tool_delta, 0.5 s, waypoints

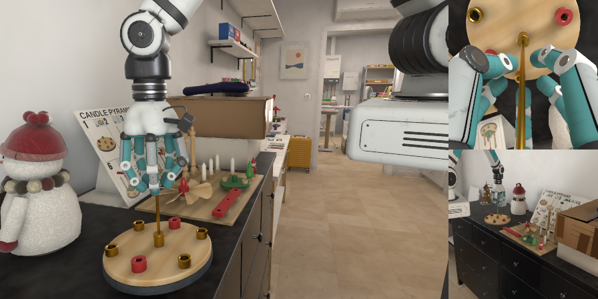R -129 173 495, 1 100 -1, -99 1 12, 30, tips 0 -22 146, 25 -8 150, 14 19 149, -14 19 149, -25 -8 150. Base. Camera 1291, 0 22 98, 100 0 0

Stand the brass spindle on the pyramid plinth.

R500500484500500500528t500500500i522493504m514518504r486518504l478493504 B500500500
